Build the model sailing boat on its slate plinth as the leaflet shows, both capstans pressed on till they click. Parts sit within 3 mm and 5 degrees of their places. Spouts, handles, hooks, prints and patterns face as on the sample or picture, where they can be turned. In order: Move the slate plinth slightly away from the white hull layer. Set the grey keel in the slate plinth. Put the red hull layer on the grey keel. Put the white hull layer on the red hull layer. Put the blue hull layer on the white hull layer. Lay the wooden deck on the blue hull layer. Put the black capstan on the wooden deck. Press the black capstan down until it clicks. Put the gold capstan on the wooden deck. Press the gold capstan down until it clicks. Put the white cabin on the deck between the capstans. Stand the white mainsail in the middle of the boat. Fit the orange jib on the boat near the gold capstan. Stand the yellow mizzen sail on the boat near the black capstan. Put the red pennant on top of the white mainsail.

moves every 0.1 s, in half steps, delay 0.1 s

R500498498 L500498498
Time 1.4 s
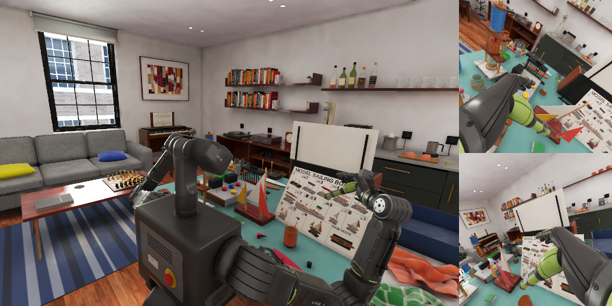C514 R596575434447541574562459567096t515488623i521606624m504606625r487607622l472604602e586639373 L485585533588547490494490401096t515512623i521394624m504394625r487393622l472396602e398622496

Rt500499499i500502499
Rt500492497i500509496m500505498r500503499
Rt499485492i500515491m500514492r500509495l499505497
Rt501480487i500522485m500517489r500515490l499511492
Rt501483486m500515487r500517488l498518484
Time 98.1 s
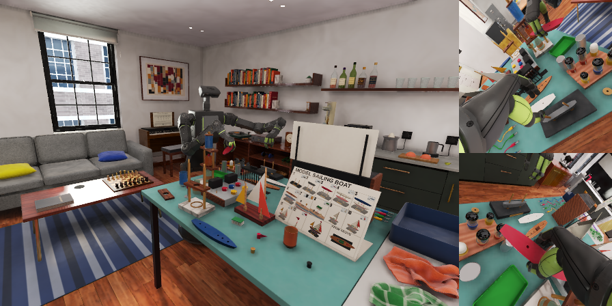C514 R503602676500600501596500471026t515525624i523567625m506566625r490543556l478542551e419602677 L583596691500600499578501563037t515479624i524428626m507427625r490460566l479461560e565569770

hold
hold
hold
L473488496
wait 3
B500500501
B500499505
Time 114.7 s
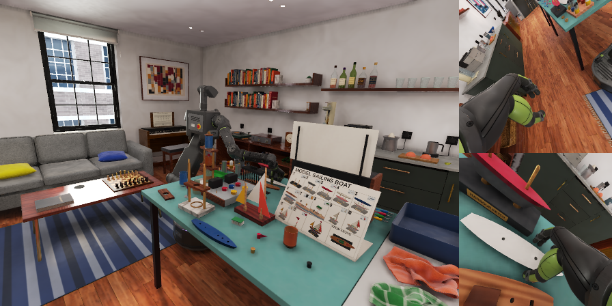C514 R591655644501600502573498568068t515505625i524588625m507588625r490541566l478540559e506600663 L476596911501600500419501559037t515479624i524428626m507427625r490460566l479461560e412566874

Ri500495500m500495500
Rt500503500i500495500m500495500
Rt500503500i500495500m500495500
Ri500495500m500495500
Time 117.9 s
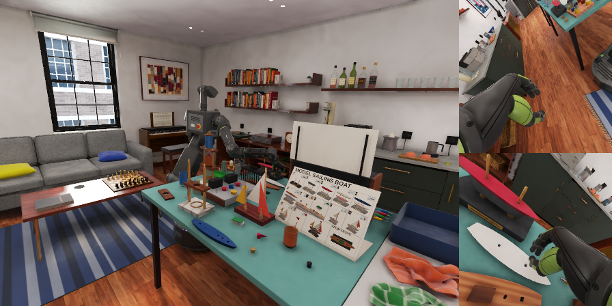C514 R591643644500600502574499567012t516535622i523562624m506560624r490541561l478540555e505597661 L476596911501600500419501559037t515479624i524428626m507427625r490460566l479461560e412566874

R505480519t500502501i500497501m500497501
Rt500505500i500496500m500495500l501500501
R503480520t500505500i500495500m500495500
Rt500505500i500494500m500495500
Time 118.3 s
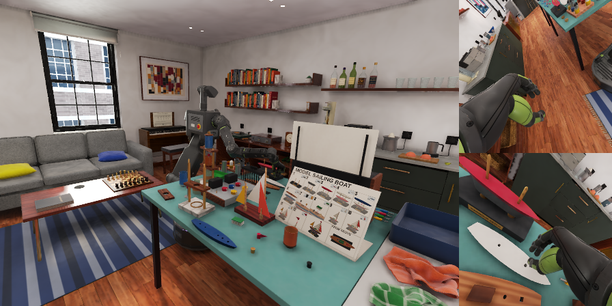C514 R591643644500600502574498568009t515534624i524560626m506558625r490540566l479539559e505597661 L476596911501600500419501559037t515479624i524428626m507427625r490460566l479461560e412566874

R505482517t500504500i500495500m500495500
Rt500504500i500494500m500495500
Rt499489500i500512500m500513500
Rt499476500i500521500m500527500
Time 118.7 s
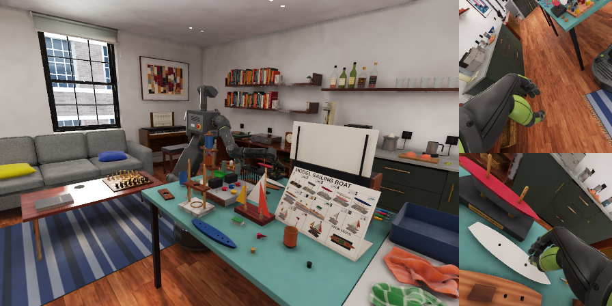C514 R591643644500600502574498568000t516539624i524554626m506552626r490540566l479539560e505597661 L476596911501600500419501559037t515479624i524428626m507427625r490460566l479461560e412566874

Rt500470500i500527500m500532500
Ri499518500
Ri500513499
hold
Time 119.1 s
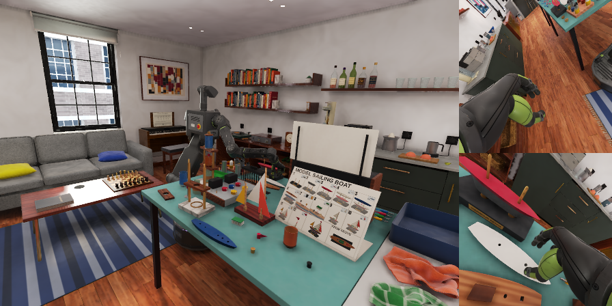C514 R591643644500600502574498568057t515510625i524580626m506584626r490540566l479539560e505597661 L476596911501600500419501559037t515479624i524428626m507427625r490460566l479461560e412566874

hold
hold
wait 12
R505482521497496494500
R501488522497500494500
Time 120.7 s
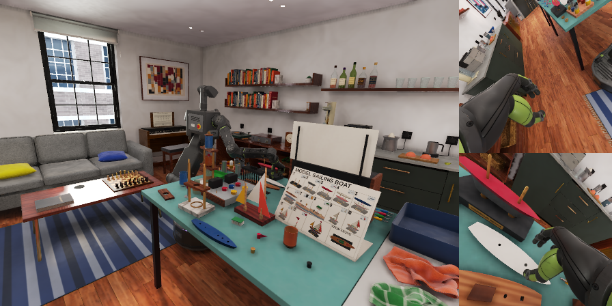C514 R591643644500600502574498568063t515508624i524586625m506586626r490540566l479539560e505597661 L476596911501600500419501559037t515479624i524428626m507427625r490460566l479461560e412566874

R499496520497502492500
R495504517497504492500
R495508517497508494500
R493512517497508496500
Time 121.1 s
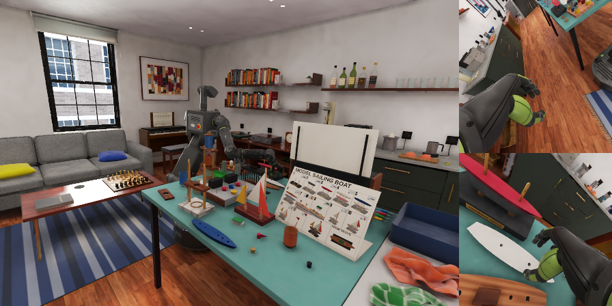C514 R589646645501600501578498563063t515508624i524586625m506586626r490540566l479539560e502600662 L476596911501600500419501559037t515479624i524428626m507427625r490460566l479461560e412566874

R494512515497506494500
R498512514
R502514514
R504512512499498496500
